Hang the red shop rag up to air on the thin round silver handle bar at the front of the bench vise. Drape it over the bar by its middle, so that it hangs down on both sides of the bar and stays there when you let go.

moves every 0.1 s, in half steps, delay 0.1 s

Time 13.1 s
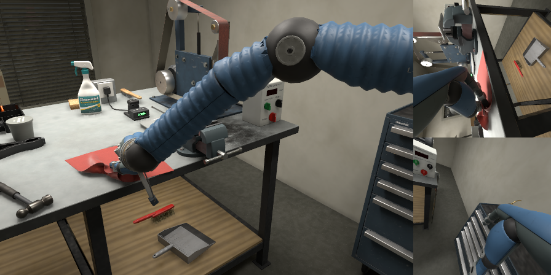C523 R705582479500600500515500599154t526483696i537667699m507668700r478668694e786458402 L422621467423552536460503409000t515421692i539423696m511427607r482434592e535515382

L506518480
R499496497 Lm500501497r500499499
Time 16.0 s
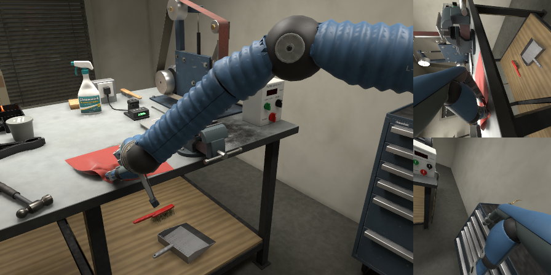C523 R705582479500600500515500599154t526483696i537667699m507668700r478668694e787458402 L422623465423553535460502408004t526445698i528400701m511430619r482436607e535514382

Li501507499
L506496494t500497501i501507500
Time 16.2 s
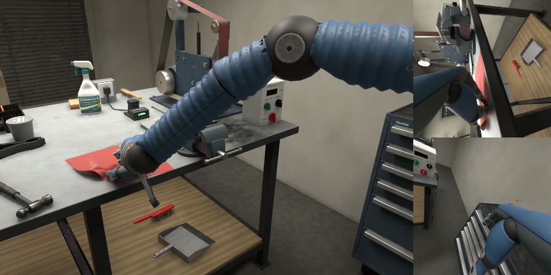C523 R705582479500600500515500599154t526483696i537667699m507668700r478668694e787458402 L422623466423553535460502408000t526442698i529405701m511430619r482436607e535514382

Lt500497500i500505500
Lt501495500i501506500
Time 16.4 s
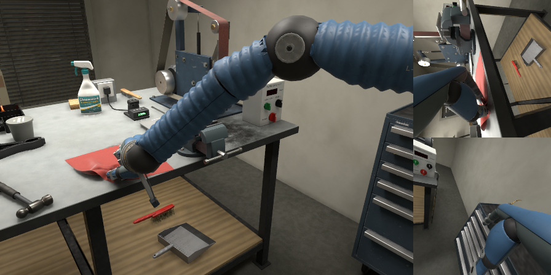C523 R705582479500600500515500599154t526483696i537667699m507668700r478668694e787458402 L422623466423553535460502408000t526441698i529407700m511430619r482436607e535514382

Lt500494499i501507499
Li501507500
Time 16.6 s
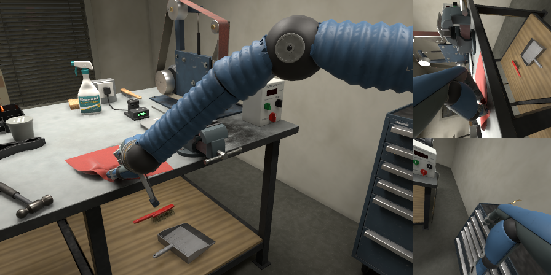C523 R705582479500600500515500599154t526483696i537667699m507668700r478668694e787458402 L422623466423553535460502408000t526439698i530409701m511430619r482436607e535514382

Lt500495500i501508499
L506498494t501495500i501503499
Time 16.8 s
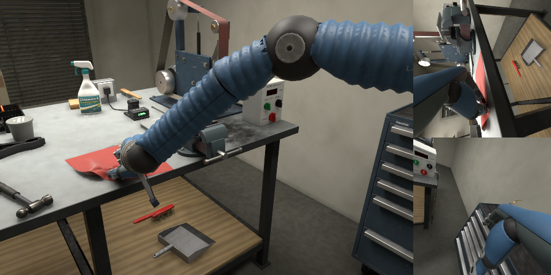C523 R705582479500600500515500599154t526483696i537667699m507668700r478668694e787458402 L422623466423553535460502408000t526437698i530411701m511430619r482436607e535514382

Lt501498499i501505498
Lt501491497i502512497m500501498r500500498
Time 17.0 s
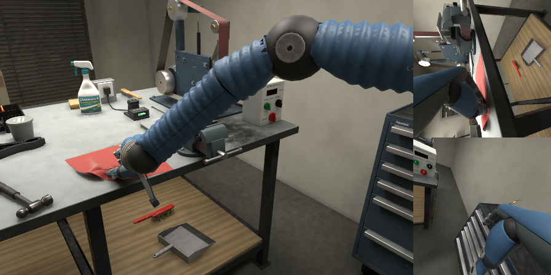C523 R705582479500600500515500599154t526483696i537667699m507668700r478668694e787458402 L422623466423553535460502408000t526438699i530412701m511430619r482436607e535514382

Lt502485495i503516495m500501495r500500495
Lt502481494i503517494
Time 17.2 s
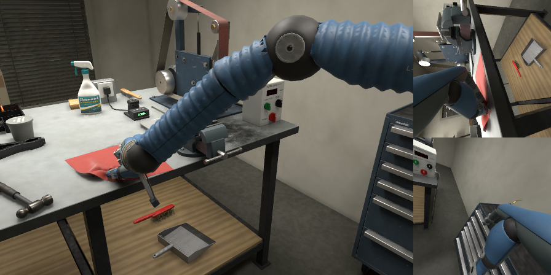C523 R705582479500600500515500599154t526483696i537667699m507668700r478668694e787458402 L422623466423553535460502408000t526440699i530415701m511430619r482436606e535514382

Lt502482495m500500495r500500495
Lm500500495r500500495
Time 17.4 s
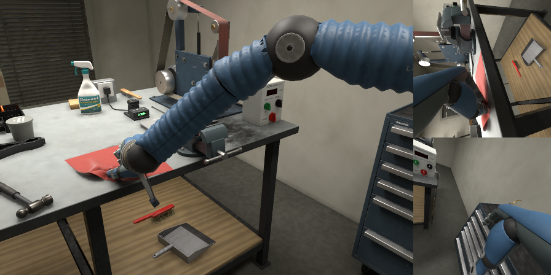C523 R705582479500600500515500599154t526483696i537667699m507668700r478668694e787458402 L422622466423553535460502408000t526438699i530414701m511430615r482436602e535514382

Lm500500495
Lm500500495r500499496
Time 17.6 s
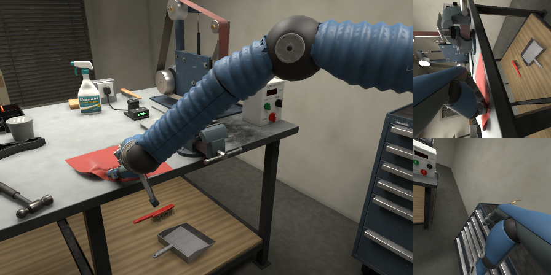C523 R705582479500600500515500599154t526483696i537667699m507668700r478668694e787458402 L422623465423553535460502408000t526437699i530413701m511430613r482435600e535514382

Lm500500495r500499496
Lm500500495r500499496
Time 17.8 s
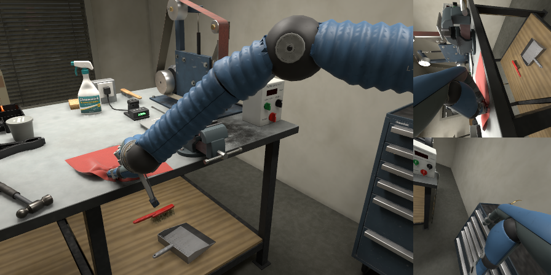C523 R705582479500600500515500599154t526483696i537667699m507668700r478668694e787458402 L422623465423553535460502408000t526436699i530413701m511430609r482435597e535514382

Lm500500495r500499496
L506492494m500499496r500499497
